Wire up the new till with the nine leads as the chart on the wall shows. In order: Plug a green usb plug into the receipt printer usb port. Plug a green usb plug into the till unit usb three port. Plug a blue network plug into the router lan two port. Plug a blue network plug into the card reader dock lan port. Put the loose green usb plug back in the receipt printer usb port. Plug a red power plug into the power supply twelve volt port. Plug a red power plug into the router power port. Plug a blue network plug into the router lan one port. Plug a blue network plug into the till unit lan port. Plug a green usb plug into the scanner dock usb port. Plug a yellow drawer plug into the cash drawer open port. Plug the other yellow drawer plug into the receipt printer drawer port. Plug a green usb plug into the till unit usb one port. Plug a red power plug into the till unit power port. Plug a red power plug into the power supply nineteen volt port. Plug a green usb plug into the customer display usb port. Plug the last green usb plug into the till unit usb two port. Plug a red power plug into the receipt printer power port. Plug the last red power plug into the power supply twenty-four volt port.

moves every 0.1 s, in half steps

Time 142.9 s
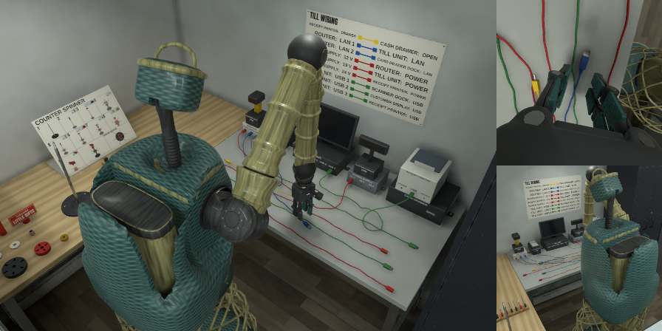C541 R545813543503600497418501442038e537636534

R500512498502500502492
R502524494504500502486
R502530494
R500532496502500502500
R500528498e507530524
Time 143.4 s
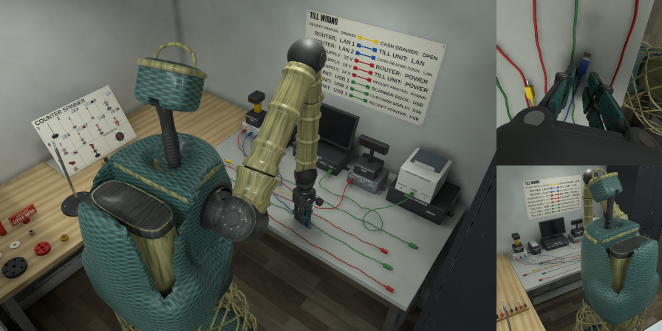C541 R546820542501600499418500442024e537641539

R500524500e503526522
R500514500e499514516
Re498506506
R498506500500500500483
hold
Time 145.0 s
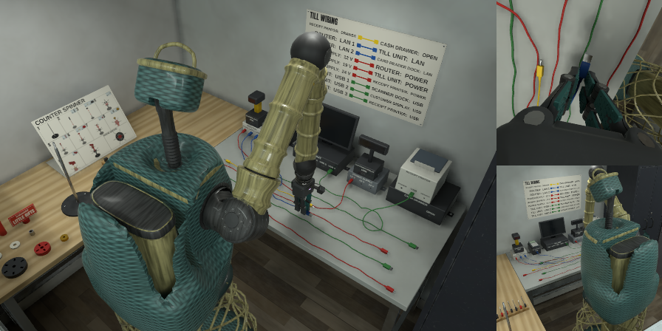C541 R545809547502600500436501423013e540632527

R492486562500462500500
R490496570500462500500
R489500576502462500500
R489502576502462500500
R487504575502462500500
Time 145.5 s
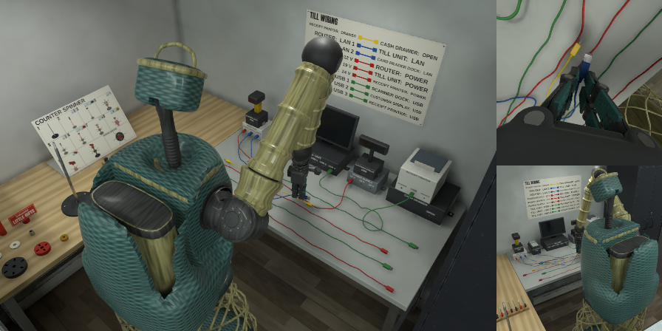C541 R543807566502600500468501405013e547636526

R487502577502462500500
R487502577500462500500
R487502575500462500500
R489502576502462500500e537540512
R489502578502462500500e535542512
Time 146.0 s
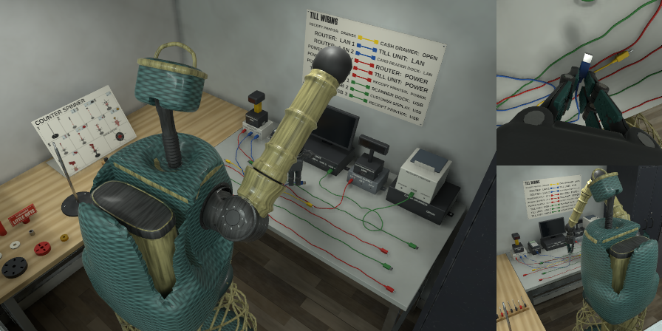C541 R540808584502600500500500400013e556645529

R487502575502462500500
R487502575502462500500
R487502577502462500500
R487502575502462500500e525548522
R490504574502462500500
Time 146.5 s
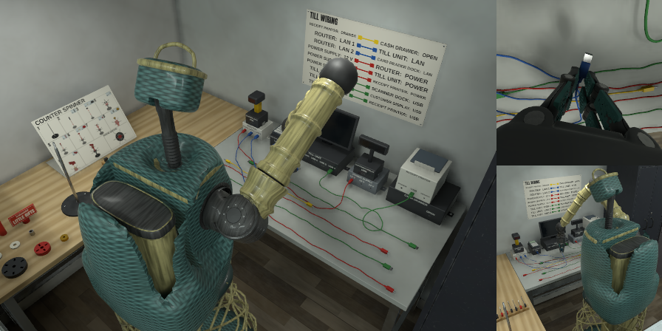C541 R537809605502600502536501407013e563657534

R492508570502462500500
R494512564500462500500
R500518560500464500500
R507526556502466500500e517558523
R509530545502470500500
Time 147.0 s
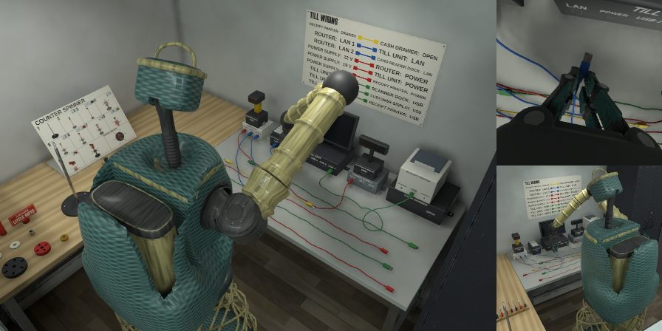C541 R537812623501600502566501425013e567672541

R512530531502476500500
R507518516502486500500
hold
hold
hold
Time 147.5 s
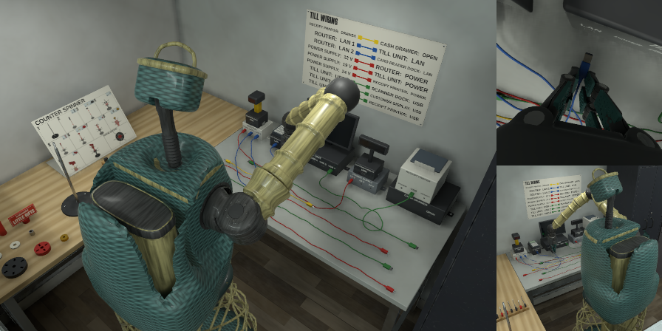C541 R539817629500600503576502435013e569678543

hold
hold
hold
R502500500
hold
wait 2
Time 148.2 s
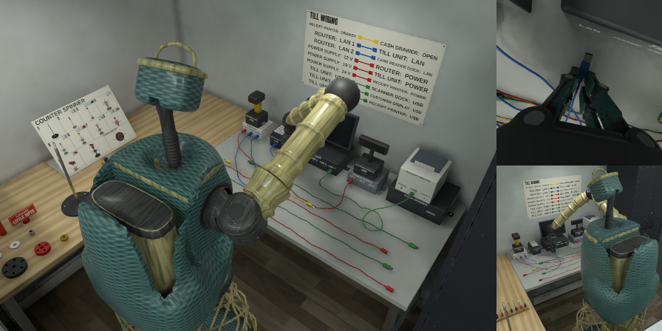C541 R539817629500600503576502435013e569678543

R499498512
R503498524498498498500
R504498526
R507498522
R509498517
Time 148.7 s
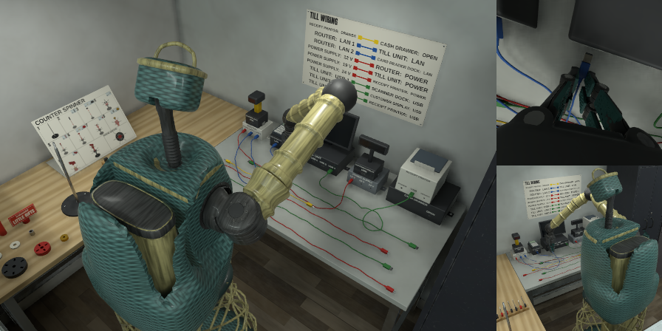C541 R540817634501600502577500436013e567680546

R511498515
R509500515e506514500
R511500517
R515500519
R515500519
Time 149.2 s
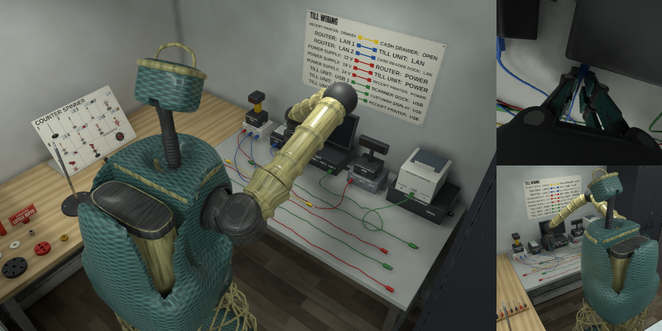C541 R543817637500600501577500436013e568684546

R509500513
R502500504
R500500500
hold
hold
R500498500500498500516
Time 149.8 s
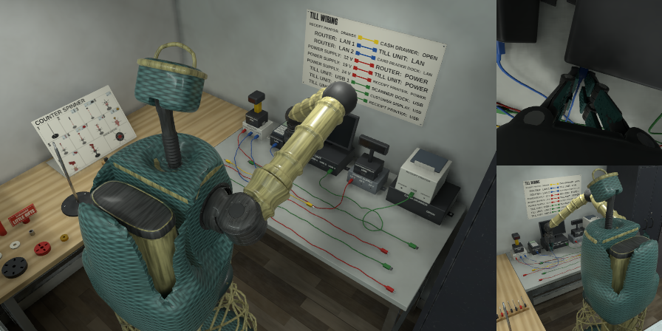C541 R543817638501600502577500436013e568683546

hold
hold
hold
R498492498
R494476494
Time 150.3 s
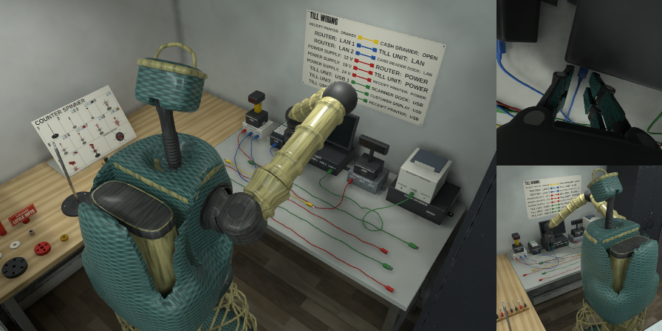C541 R543816638501600502577500437029e568683546

R489466489500492500500
R483466489502480500500e509480483
R477474491502470500500e511488485
R472478492500466500500e507492490
R468484492500464500500
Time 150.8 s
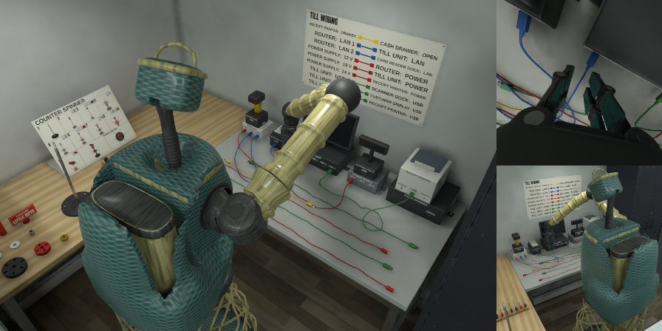C541 R538808636501600503588501453029e569678543

R466490494502464500500
R464494494502464502503
R464496496500464500500
R460498496500464500503e500508504
R454500495502464500500e502510504
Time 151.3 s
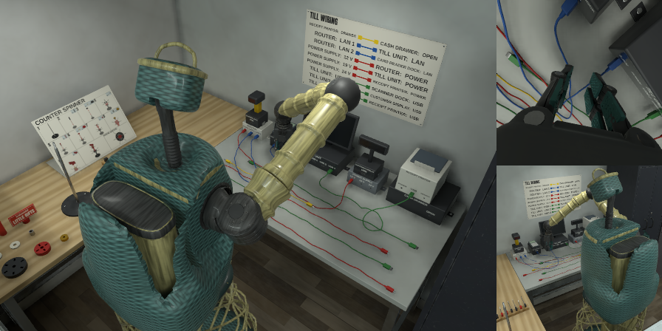C541 R528806634500600504599501486032e569678543

R456500495502466500500
R458500495502466502500
R456500495502464502500
R456500495502464500503
R456500495502464500500e496510508
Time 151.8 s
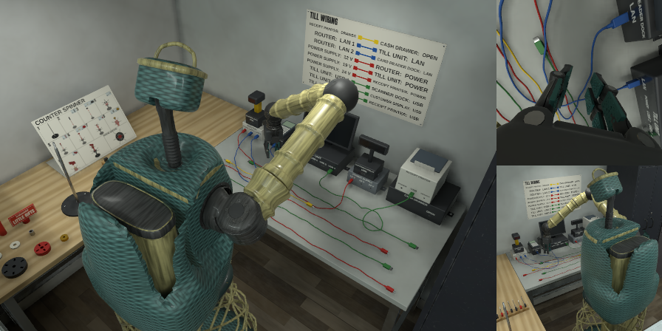C541 R518807633498600506599501516035e568679545

R458500495502464500500e500516508
R462502496500464500500
R464504496500466500500
R466506498502466500500
R470504498502464502503
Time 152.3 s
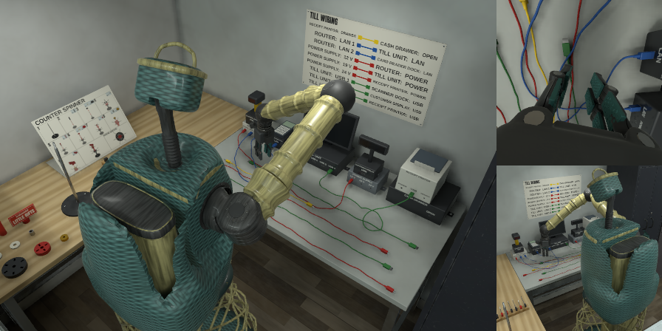C541 R506807633496600506586501551035e566682547

R472508496502464502500e504522506
R470518496502466500500e501526510
R474524496502470500500
R482522499502474500500
R492516500500482500500
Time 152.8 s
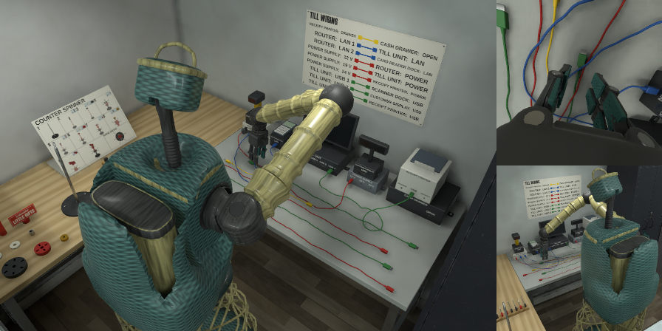C541 R499812632494600506567500574038e566688550

R498508500
hold
hold
hold
R483500513502500500496
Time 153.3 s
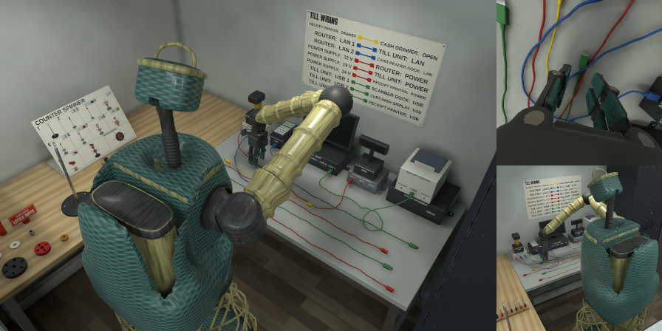C541 R499813632494600505564500576038e566689550

R466504526502500502490
R454506537e466520532
R449508541500500500495e462526536
R454512539e460526536
R460516532
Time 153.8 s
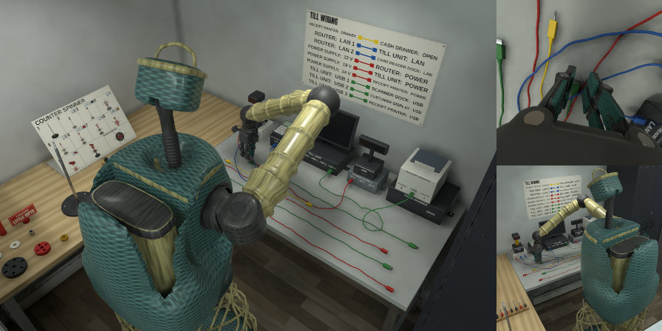C541 R487815643493600506564500577023e557694559

R473528520
R490538507
R506530494
R519514485
R525504479e525496483
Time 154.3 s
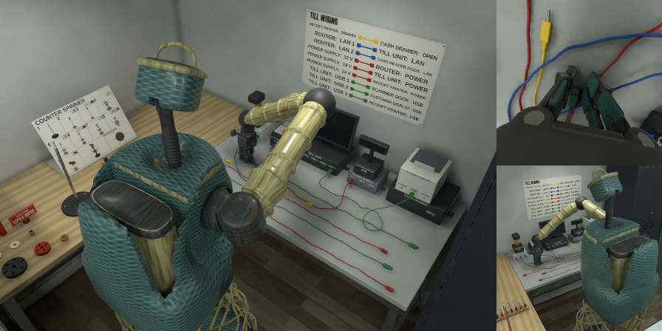C541 R487822642493600506564500577023e555698562

R528504476e529500482
R530504476
R530502476
R532502474
R532504474
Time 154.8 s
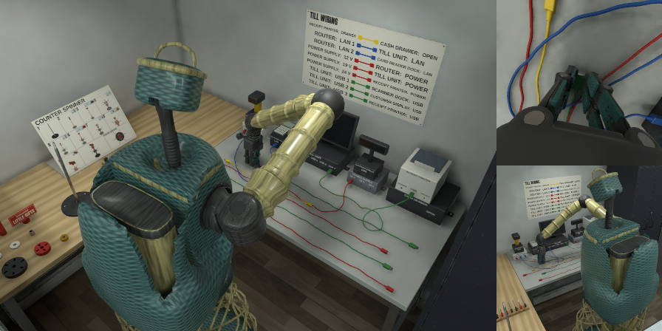C541 R494822636493600507564499577023e561695557

R530506476e525498481
R526508475498502500500e523502483
R517508483498502500484
hold
R507508490
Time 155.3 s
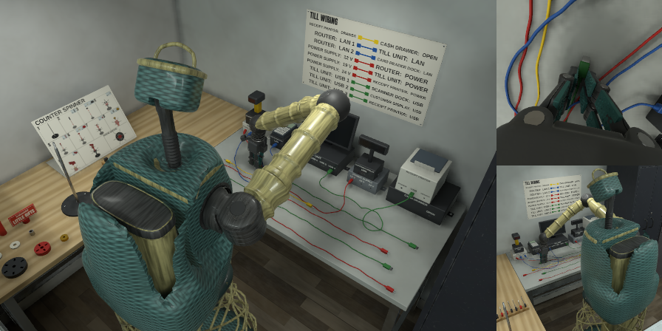C541 R498822634493599508564499577015e565695553

R503506490
hold
hold
R500506494
hold
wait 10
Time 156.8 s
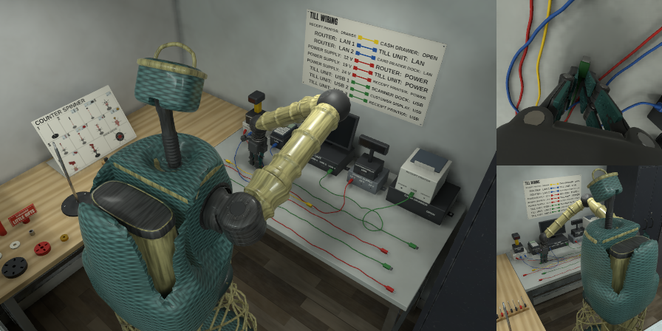C541 R498822633493599508564499576015e565694553

R492500494
R484494493
R474494494
R468496498
R468502498
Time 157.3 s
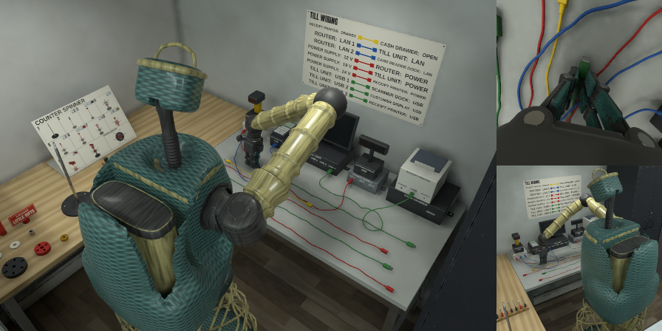C541 R494821632493600506565500576015e563693555

R474504498500500500510
R486504499500500500507
hold
R500500500
hold
R500504500
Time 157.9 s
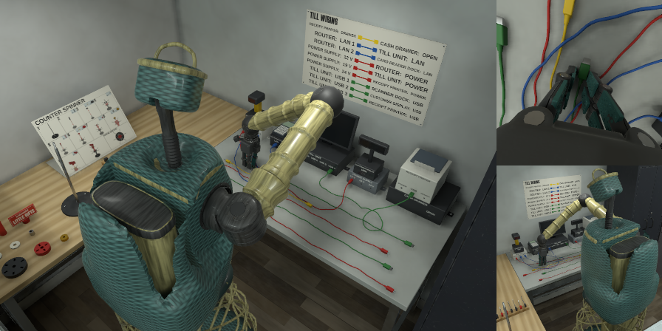C541 R490822632493600506565500576022e560693557

R500506500500500500485
hold
R498506500
hold
hold
hold
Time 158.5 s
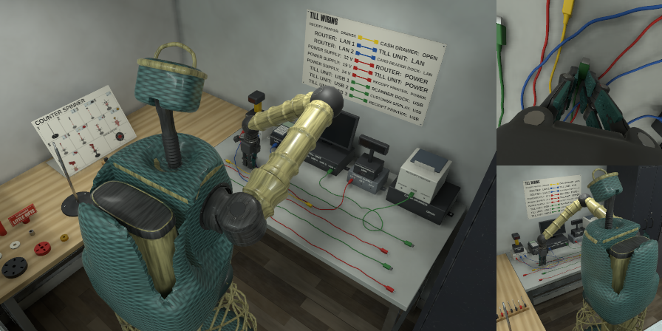C541 R490822632493600507565499576015e560693557

R498490500e508500494
R498476500e508494492
R494468504
R485470511500502500500
R470480524500508500500
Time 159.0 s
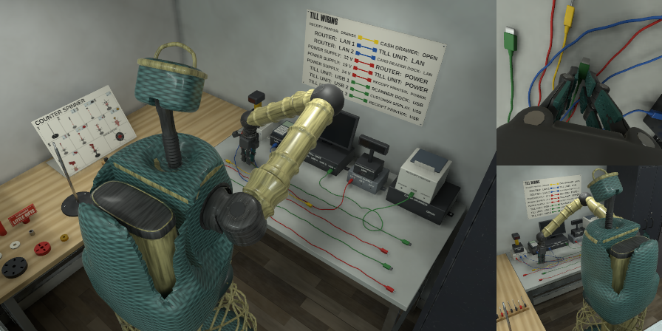C541 R488816634493600507566500575015e560691556

R458494538500512500500
R451500543500512500500e456514531
R449500543500512500500e456518531
R449500543500512500500e452516531
R449498545502512500500e450514531
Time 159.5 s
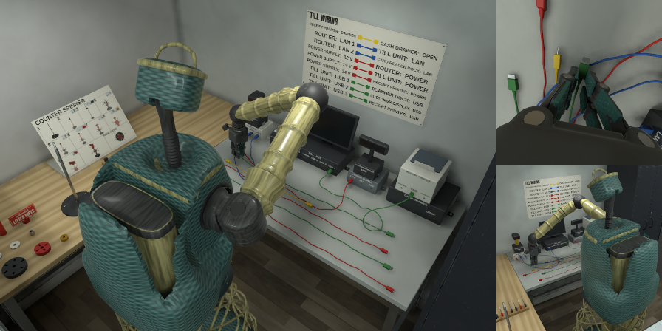C541 R475815646494600506574500567015e548694564

R447500545502512500500e448512529
R449500545502512500500e446514529
R449500545502512500500e446520529
R451500543502512500500
R460508534500508500500
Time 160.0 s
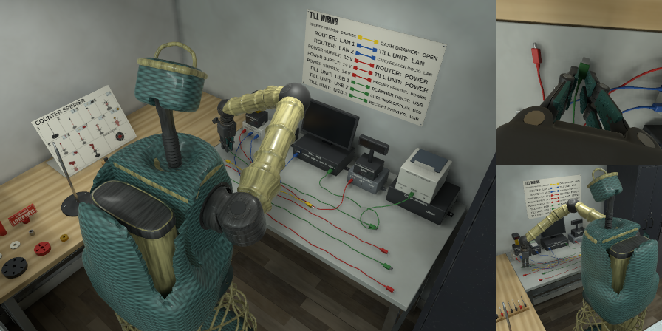C541 R462816658494600507581500558015e534698572

R473518522500506500500
R487526511
R496528504
R500516500
R500506498
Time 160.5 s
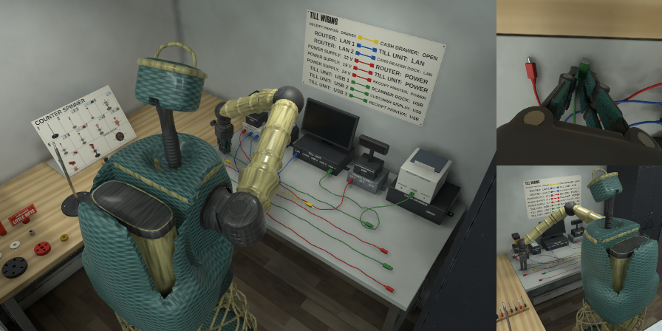C541 R459821660494600508582500557015e529703575

hold
hold
hold
R500500500500500500510
R500500500500500500507
R502500500
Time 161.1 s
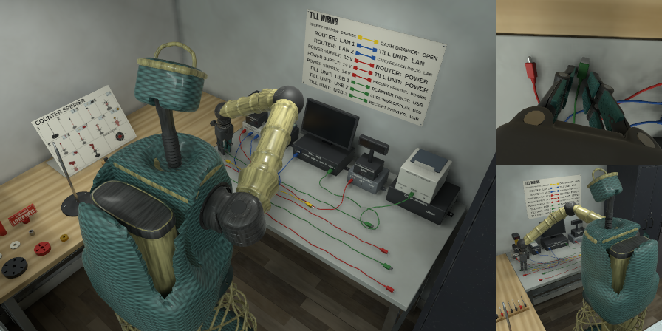C541 R459821660494600508582500557024e529703575

hold
R500500498
R500504494
R504508492e510504497
hold
